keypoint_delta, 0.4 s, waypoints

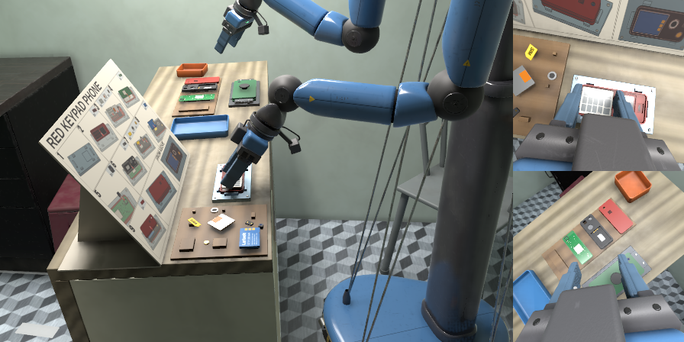R -120 422 1498, -49 82 29, 51 1 86, 62. L -96 554 937, -59 80 -5, 1 7 100, 52. Base. Camera 592, -3 50 86, 100 6 0

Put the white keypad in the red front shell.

R500500500 L499504500502500496501501505 B500500500
